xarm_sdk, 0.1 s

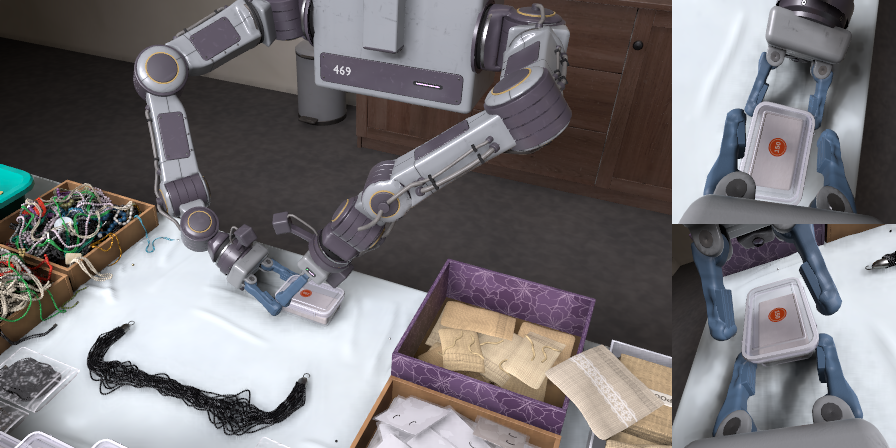R 384 -44 16, 0 90 -44, 100 0 0, 59. L 385 -17 50, -1 -59 -81, -100 1 0, 72. Base. Camera 1078 405 714, -74 -38 -56, -45 89 -1
right.set_servo_cartesian([383.5, -44.3, 16.4, 179.7, -63.7, 90.1])
right.set_gripper_position(702)
left.set_servo_cartesian([384.6, -17.3, 50.4, -180.0, -36.0, -90.6])
left.set_gripper_position(850)
base.move(0.0, 0.0, 0.0)

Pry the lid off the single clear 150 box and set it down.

right.set_servo_cartesian([383.8, -44.7, 16.4, 179.7, -63.8, 90.0])
right.set_gripper_position(586)
left.set_servo_cartesian([383.2, -19.1, 41.4, -180.0, -36.0, -91.0])
base.move(-0.1, 0.0, 0.0)
